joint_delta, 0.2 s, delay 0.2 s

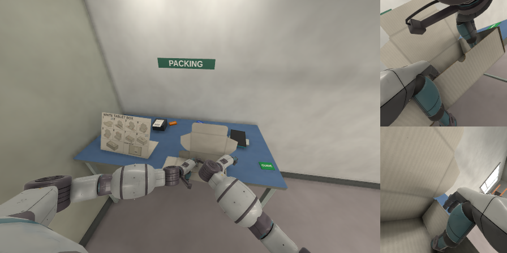R joints 40 16 -57 95 -28 -98 86, 696 -56 854, 34 -24 -91, 71 -57 41, 88, tips 26 1 153, 29 109 155, 6 109 155. L joints 43 51 -69 110 0 -46 70, 624 162 802, 26 -8 -96, -94 19 -27, 115, tips 22 9 151, 30 -123 155, 6 -131 154. Torso joints 554. Base. Head 17 36. Camera 129 26 1551, 78 23 -58, 29 -96 0

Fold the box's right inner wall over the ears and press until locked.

R502511494495493512496481t481534497i500500500m500500500 L523501485484567505473485t499500500i499511502m499508502 B500500500
